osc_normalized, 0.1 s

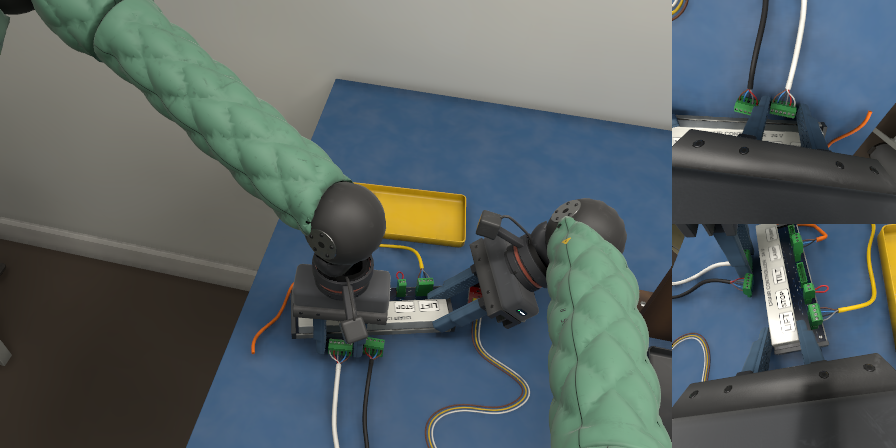R 822 178 29, -67 26 -70, 36 93 0, 34. L 677 189 23, -6 -11 -99, -86 50 0, 37. Camera 496 -177 728, 28 59 -75, 91 -42 1

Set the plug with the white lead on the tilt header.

[0.000, 0.000, 0.000, 0.000, 0.000, 0.000, 0.98, 0.003, -0.001, -0.001, 0.000, 0.000, 0.000, 1.00]
